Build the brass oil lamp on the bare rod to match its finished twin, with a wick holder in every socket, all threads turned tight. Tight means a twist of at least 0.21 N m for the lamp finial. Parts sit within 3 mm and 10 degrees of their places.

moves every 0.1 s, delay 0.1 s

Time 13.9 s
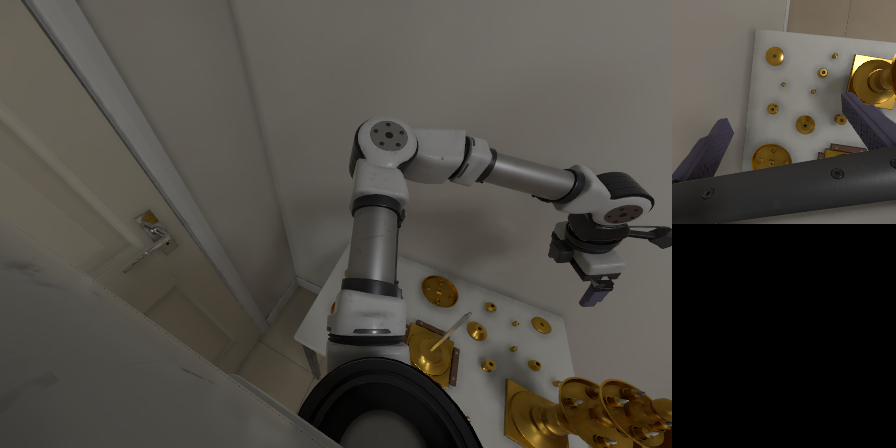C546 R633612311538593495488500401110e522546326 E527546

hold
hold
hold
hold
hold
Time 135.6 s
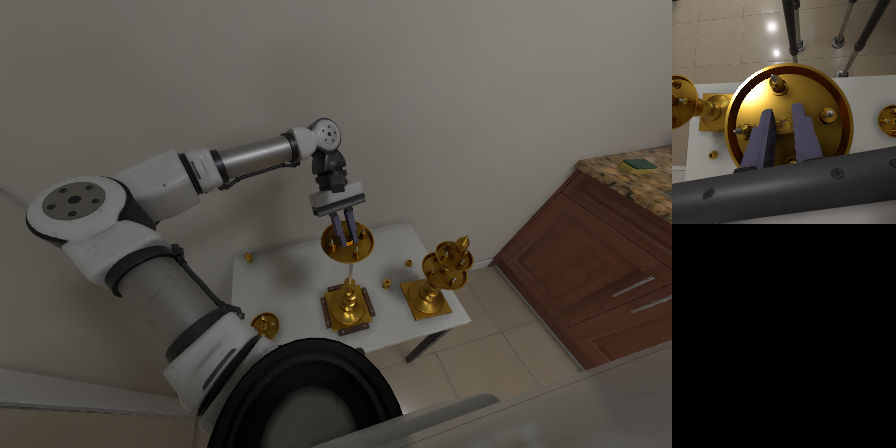C548 R513606321520580444406500467018e431555298 E486548

R502509495499507500500
hold
R500499500
hold
hold
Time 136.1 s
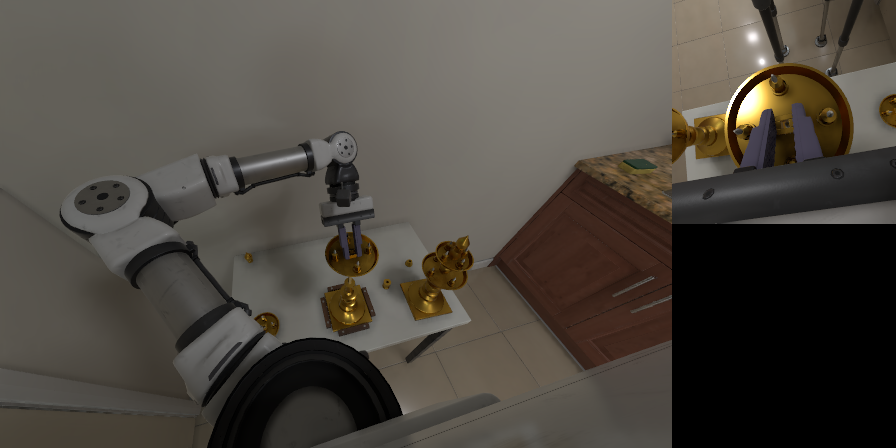C548 R514610319515580441403500475018e432557300 E486548

R501501499
R501502498
R501504499
R500505500
R500506500
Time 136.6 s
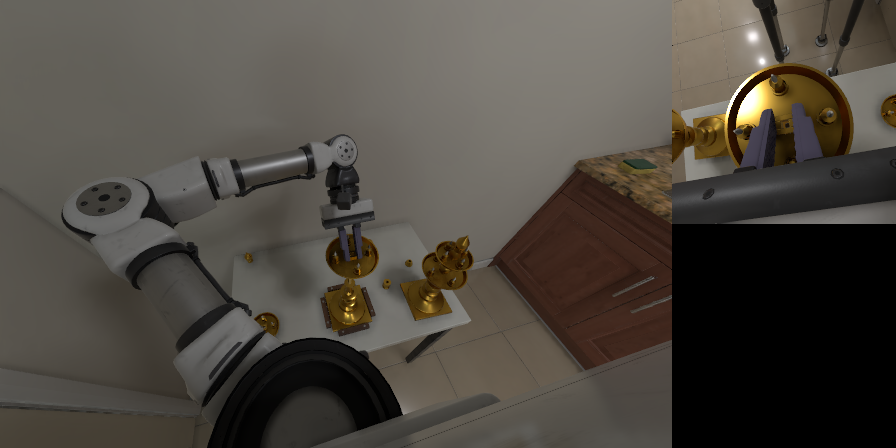C548 R514612318515580441403500475018e432558300 E486548

R500506500
R500510500
R500515500e500506502
R500519500e500506502
R500521500
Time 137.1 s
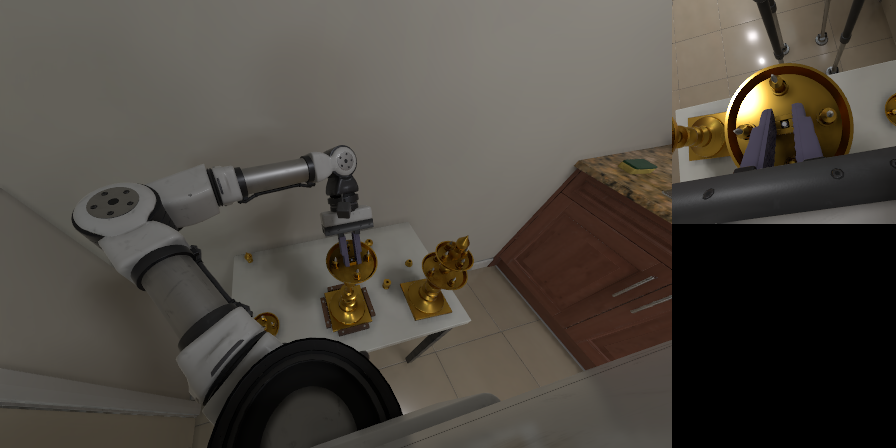C548 R514619318515580441403500475018e432561301 E486548

R500528500
R500534500
R500537500
R500536500
R500528500
